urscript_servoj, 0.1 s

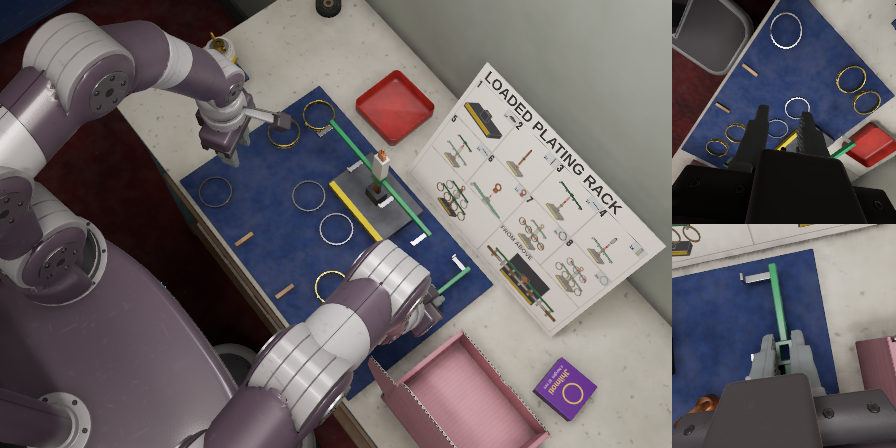R joints -11 77 19 87 11 -38 1, 519 -125 42, 58 0 -81, -1 -100 0, 16. L joints 10 0 68 84 1 28 108, 375 245 250, 0 -1 -100, 88 48 0, 32. Torso joints 888. Base. Camera 165 -273 1387, 21 26 -94, 78 -62 1
servoj([-0.1934, 1.3445, 0.3239, 1.5128, 0.1874, -0.6626, 0.0168]) # right
rq_move(210) # right
servoj([0.1803, -0.0018, 1.1827, 1.4747, 0.0152, 0.4818, 1.8772]) # left
rq_move(169) # left
set_torso([0.888])
set_base([0.000, 0.000, 0.0000])

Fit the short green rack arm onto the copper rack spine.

servoj([-0.1716, 1.2037, 0.3460, 1.6301, 0.1096, -0.6607, 0.0105]) # right
rq_move(254) # right
servoj([0.1802, -0.0033, 1.1833, 1.4761, 0.0154, 0.4807, 1.8772]) # left
set_base([0.000, 0.000, -0.0002])
